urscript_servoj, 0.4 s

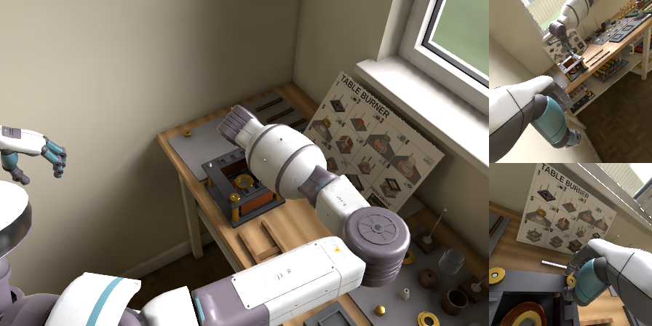R joints 116 62 -95 110 57 -105 120, 699 -417 133, 0 0 -100, 27 -96 0, 27, tips 21 34 153, 34 81 155, 8 80 153. L joints 121 75 -83 137 97 -60 4, 502 178 254, 1 -1 -100, -50 86 -1, 58, tips 21 -19 153, 30 -97 154, 6 -97 155. Torso joints 452. Base. Camera -123 -447 1100, 66 10 -75, 15 -99 0
servoj([2.0326, 1.0775, -1.6642, 1.9201, 0.9921, -1.8342, 2.0893]) # right
rq_move(198) # right
set_thumb([0.021, 0.034, 0.153]) # right
set_index([0.034, 0.081, 0.155]) # right
set_middle([0.008, 0.080, 0.153]) # right
servoj([2.1167, 1.3014, -1.4457, 2.3899, 1.6992, -1.0455, 0.0659]) # left
rq_move(131) # left
set_thumb([0.021, -0.019, 0.153]) # left
set_index([0.030, -0.097, 0.154]) # left
set_middle([0.006, -0.097, 0.155]) # left
set_torso([0.452])
set_base([0.000, 0.000, 0.0000])

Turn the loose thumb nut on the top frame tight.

servoj([2.0394, 1.2928, -1.6663, 2.0329, 0.9231, -1.2679, 1.2820]) # right
rq_move(196) # right
set_index([0.034, 0.082, 0.155]) # right
set_middle([0.009, 0.081, 0.154]) # right
servoj([2.1168, 1.3008, -1.4456, 2.3874, 1.7006, -1.0461, 0.0637]) # left
set_thumb([0.022, -0.019, 0.153]) # left
set_index([0.030, -0.098, 0.155]) # left
set_middle([0.006, -0.097, 0.154]) # left
set_base([0.000, 0.000, -0.0001])
